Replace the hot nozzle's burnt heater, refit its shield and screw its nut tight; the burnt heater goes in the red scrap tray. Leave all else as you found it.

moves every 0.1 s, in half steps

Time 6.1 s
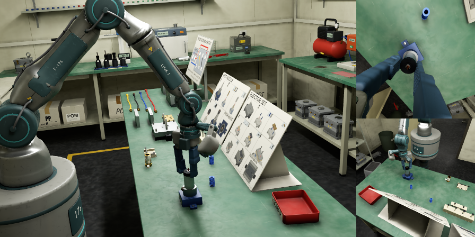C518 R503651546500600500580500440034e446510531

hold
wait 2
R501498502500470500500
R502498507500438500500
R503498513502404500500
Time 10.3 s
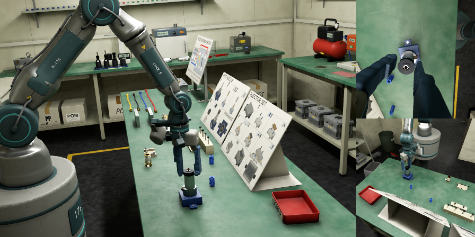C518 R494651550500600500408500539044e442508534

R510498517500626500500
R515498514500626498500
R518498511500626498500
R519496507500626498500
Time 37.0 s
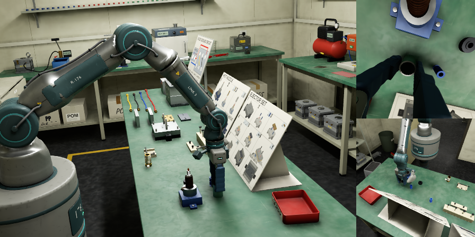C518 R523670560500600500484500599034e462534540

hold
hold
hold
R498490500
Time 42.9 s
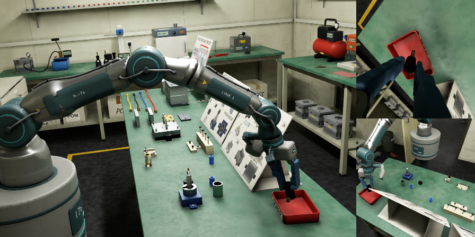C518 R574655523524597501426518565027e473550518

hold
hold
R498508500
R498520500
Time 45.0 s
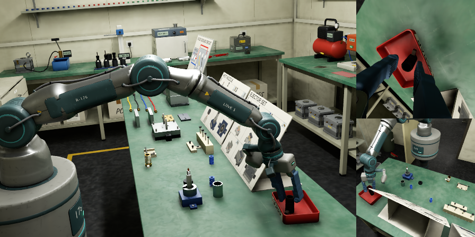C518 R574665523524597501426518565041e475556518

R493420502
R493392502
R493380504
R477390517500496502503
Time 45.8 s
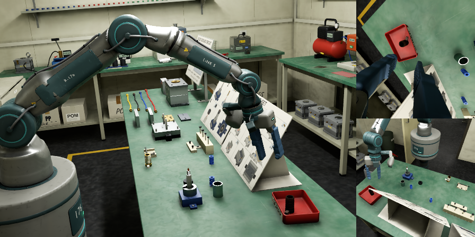C518 R558633537522598501420517558044e461527524

R391500592496482507500
R392502595496482507500
R391502592496482507500
R391500592496482507500
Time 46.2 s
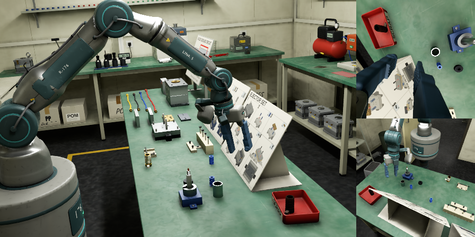C518 R536634556518598500413515546044e451516533

R391500590498482508500
R393502591498480508500
R393502591498480508500
R391502592498482508500
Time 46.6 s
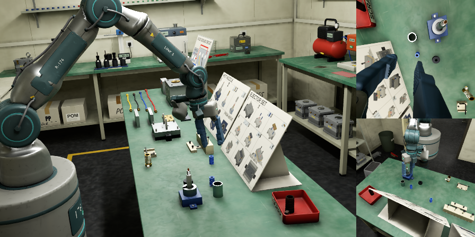C518 R515635575513599500407513534044e441510543

R391500592498482508500
R393500593500482508500
R393500591500480508500
R393502591500482508500
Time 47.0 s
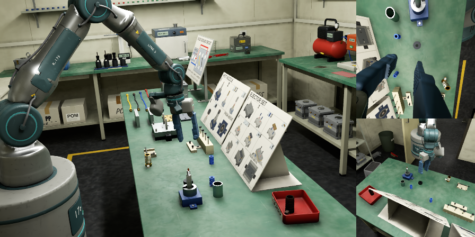C518 R493635594509600500403509521044e432506552

R393500593500482508500
R393500593500482508500
R393500593500480508500
R393506591500482506500
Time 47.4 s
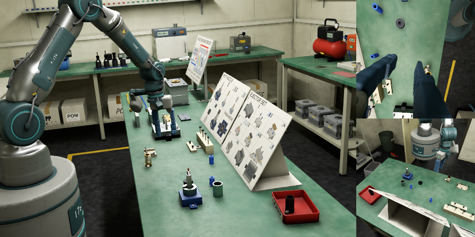C518 R472636613504600500400504508044e423506561

R395514589500482506500
R407532578500484506500
R429556561500488506500
R455570538501492504500
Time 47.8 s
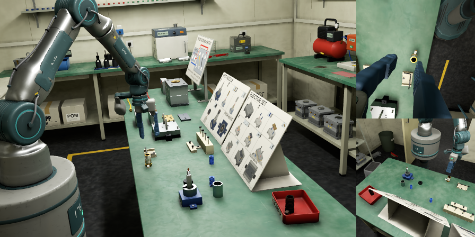C518 R455645628501600499400501498044e417510572

R476570521
R490554508
R496534501
R498516500502500500500
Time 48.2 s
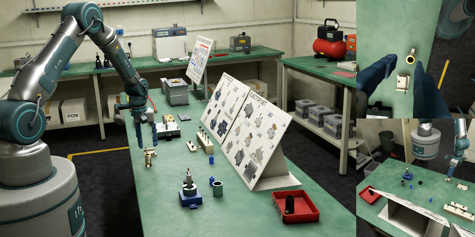C518 R453655630500600500400500497044e419517578

R499506498
hold
hold
hold
R498508500
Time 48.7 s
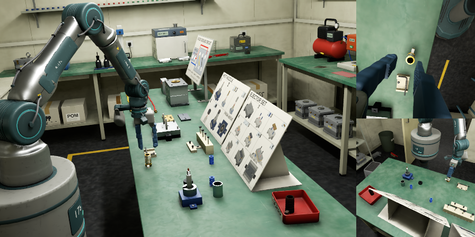C518 R453656630500600500400500497044e419517579

R498522500
R498540500
R500548498
R499546498
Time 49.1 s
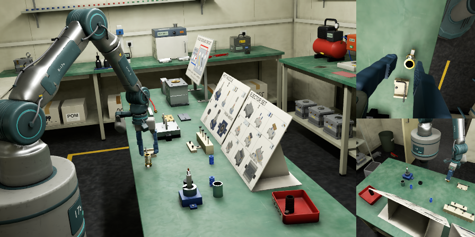C518 R453664630500600500400500497044e421522582

R500538498
R500524498
R503516497
hold
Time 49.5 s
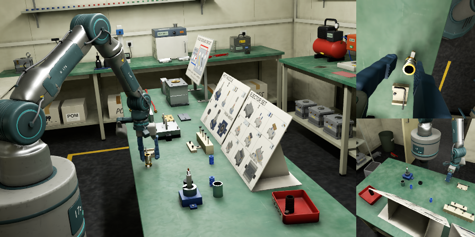C518 R453670630500600500400500497044e423526584

hold
R498498500
R498498500500500500471
hold
hold
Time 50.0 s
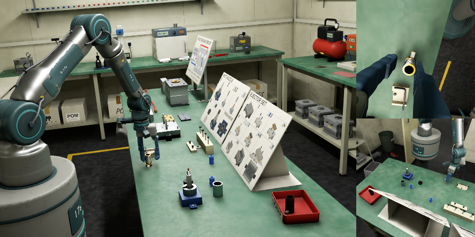C518 R454670630500600500400500497039e423527584

hold
hold
hold
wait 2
R499480498
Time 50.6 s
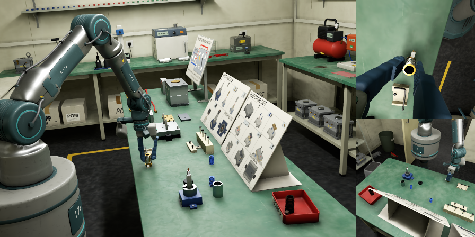C518 R453670630500600500400500497027e423527584

R499460498
R499428498
R499402498
R499382496
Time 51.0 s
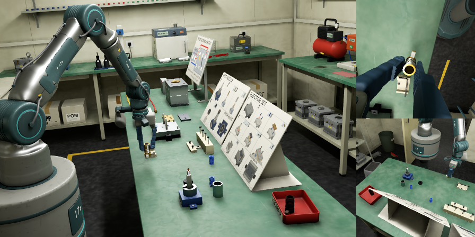C518 R454654630500600500400500497027e420519579

R503378488500504500500
R516390467500516500500
R533410440500532500500
R552442408500546500500
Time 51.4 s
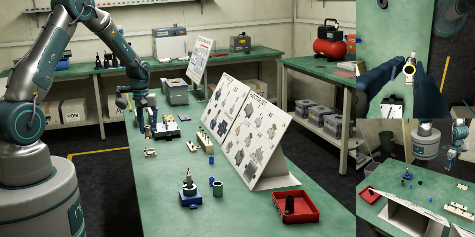C518 R458634622500600501401500512027e416506567

R565468388498558500500
R570486377498564500500
R570490375498564500500
R568492375498564500500
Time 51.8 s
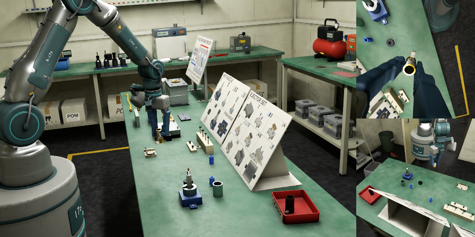C518 R473631598499600501415499553027e421500554

R570492375498566500500
R571492373499566498500
R571492373499564498500
R567492379498562500500
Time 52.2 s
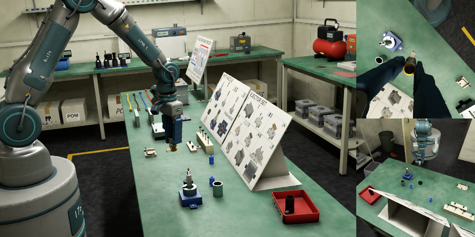C518 R487630572500600501447499585027e426498541

R565492388498558500500
R555496404496550499500
R544502420497540497500
R529518448499528498500
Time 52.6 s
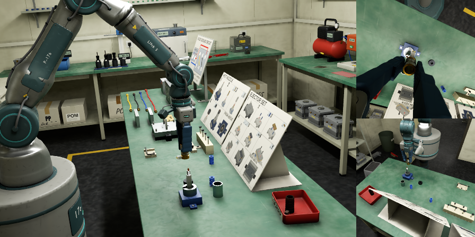C518 R498630554500600500478500598027e432499533

R515530471500516498500
R505530489498506500500
R501520496
R498510500
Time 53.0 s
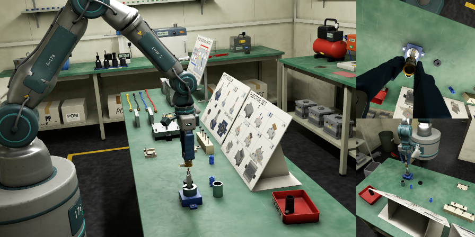C518 R499636552500600500483500598027e436502532

hold
hold
hold
R498508500
R498522500
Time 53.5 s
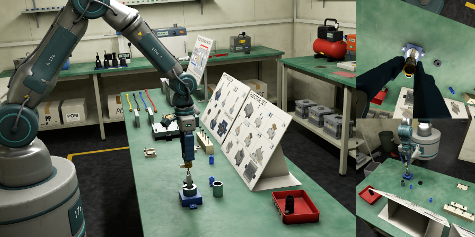C518 R499637552500600500482500598027e436503532

R499532498
R499536498
R499534498
R498532500
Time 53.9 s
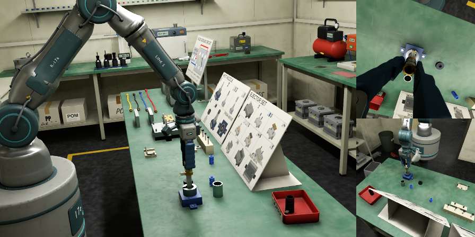C518 R499644552500600500482500598027e441506534

R498534500
R499538498
R499538498
R498530500
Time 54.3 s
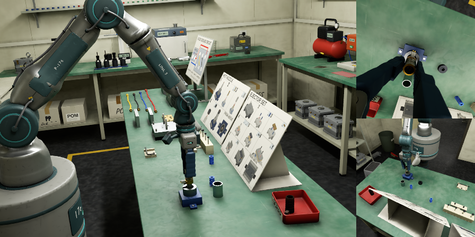C518 R499652552500600500483500598027e445511535

R498524500
R498520500
R499516498
R499512498
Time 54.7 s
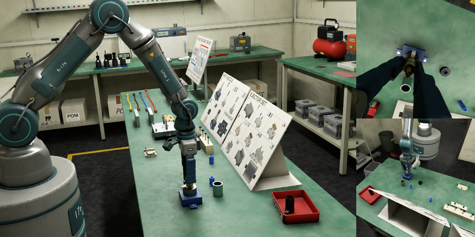C518 R499658552500600500482500598027e448514536

R499506498
hold
hold
R498500500502500500514
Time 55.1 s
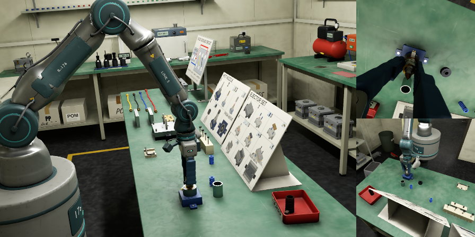C518 R499658552500600500482500598027e448514536

hold
hold
hold
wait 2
R498492500
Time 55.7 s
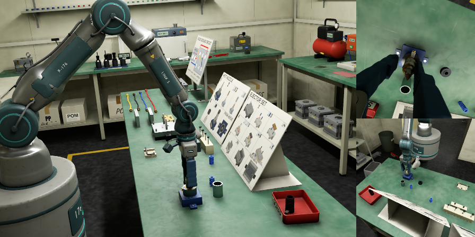C518 R499659552500600500482500598041e449514536

R498480501
R497458503
R498430501
R500414500
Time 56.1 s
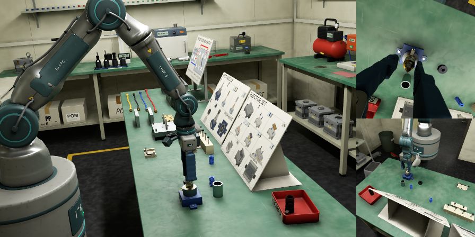C518 R499651553500600500483500598041e444510535

R506414501
R523434506500500500509
R548462514
R571494522
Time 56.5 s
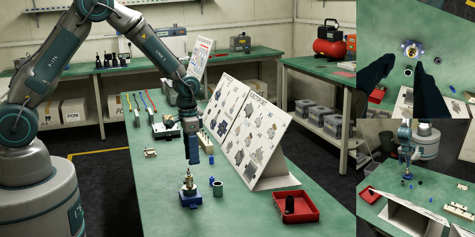C518 R504638554500600501483500598050e440505533

R589524530500502502500
R585548529500502500500
R565564522
R538566512
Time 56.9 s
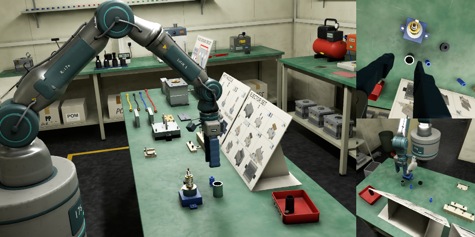C518 R520646560499600500483500599050e452519538

R519558505
R506546501
R500530500
R499516498
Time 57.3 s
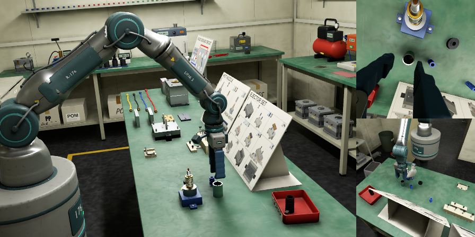C518 R523657561499600500483500599050e457526539

hold
R499498498
hold
hold
R499508498
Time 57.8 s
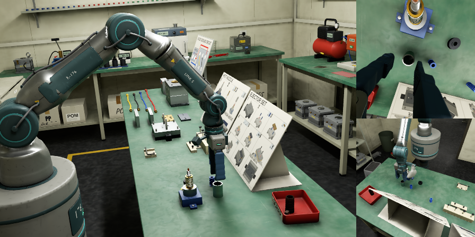C518 R523657561500600500483500599050e457526539

R499520498
R499536496
R499542496
R499540496
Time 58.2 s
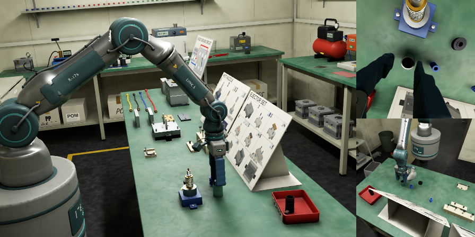C518 R523664560500600500483500599050e460531540

R499532498
R499522496
R497514495
R499504496
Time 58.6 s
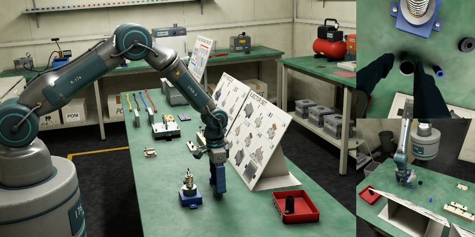C518 R523670560500600500483500599050e462534540

hold
hold
R499496498500500500472
hold
hold
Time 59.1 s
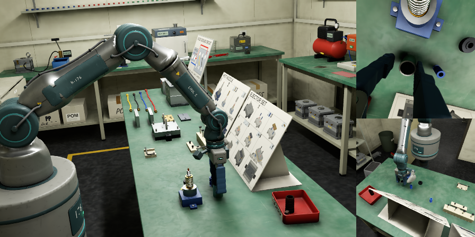C518 R523670560500600500483500599042e462534540

hold
hold
hold
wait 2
R498484500
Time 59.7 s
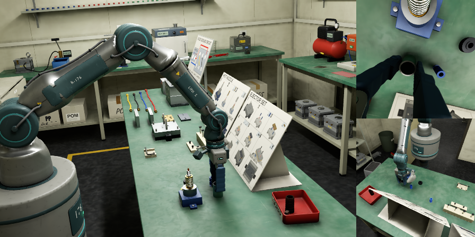C518 R523670560500600500483500599034e462534540

R498466500
R498434500
R497408497
R497388497
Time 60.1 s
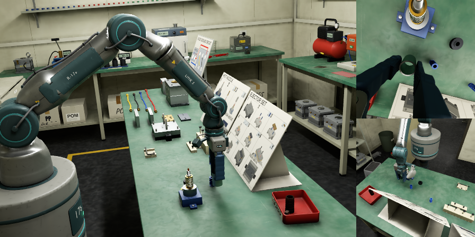C518 R523656560500600500483500599034e458527539

R493384496
R475390492
R452400486
R425424477
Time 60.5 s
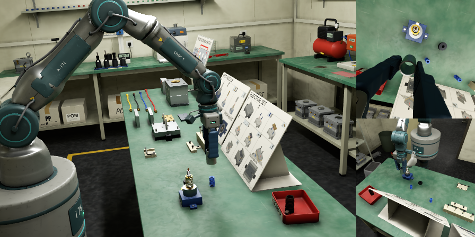C518 R517635558501600501483500599034e447513536

R408450473
R410478474
R425498479
R450526486
